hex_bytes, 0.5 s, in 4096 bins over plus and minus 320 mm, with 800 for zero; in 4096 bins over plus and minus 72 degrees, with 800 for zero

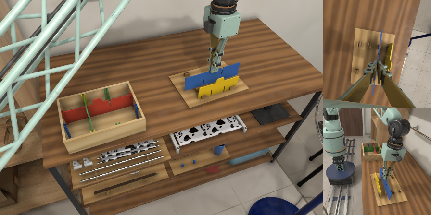R 229 672 813, 3 100 -9, 40 -9 -91, 3. Camera 784, 1 76 66, 100 -2 0

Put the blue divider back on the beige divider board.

7FD7F980B800800800FFF
